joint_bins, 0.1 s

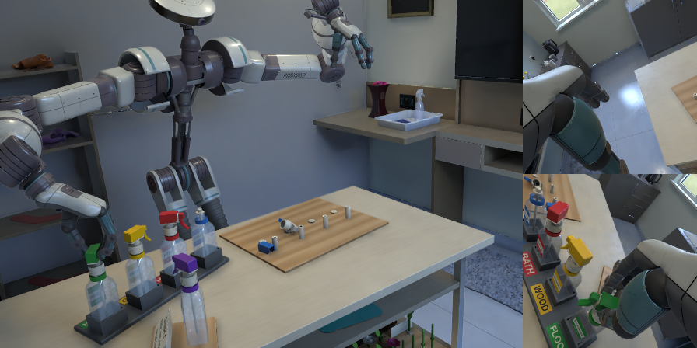R joints 92 79 -76 65 122 -70 -67, 652 -712 203, -1 0 -100, 69 72 0, 17, tips 22 39 152, 33 76 153, 8 78 153. L joints 77 71 -21 128 77 -102 43, 542 368 467, 0 0 -100, -100 0 0, 119, tips 21 14 152, 30 -130 154, 6 -130 154. Torso joints 509. Base. Camera 1637 -1059 656, -72 63 -31, 68 73 -9

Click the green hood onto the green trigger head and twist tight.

129 130 128 132 126 131 135 5 128 128 128 128 128 128 128 128 128 128 128 128 128 128 128 128 255 128 128 128 128 128 128 128 128 128 128 128 128 128
